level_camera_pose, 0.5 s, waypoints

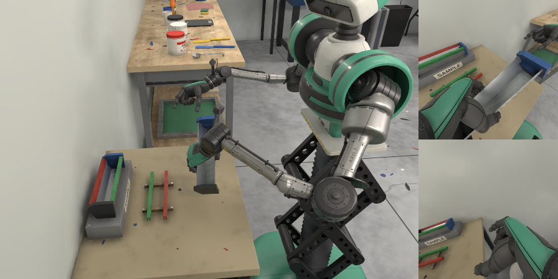R -105 672 1268, -27 56 -78, -94 1 34, 57, tips 14 -2 125, 15 95 126, 6 44 74, -10 40 66, -22 39 59. L -12 686 931, 36 82 45, 92 -23 -33, 39, tips 24 -21 123, 18 -75 125, 4 -74 125, -12 -73 121, -28 -74 109. Base. Camera 813, -1 55 84, 100 2 0
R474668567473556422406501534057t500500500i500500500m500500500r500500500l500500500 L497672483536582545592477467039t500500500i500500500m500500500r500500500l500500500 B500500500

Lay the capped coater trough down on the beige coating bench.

Rl501500500 L494683469524596512597477489024t499451478i501531490m501517494r501507498l501503500
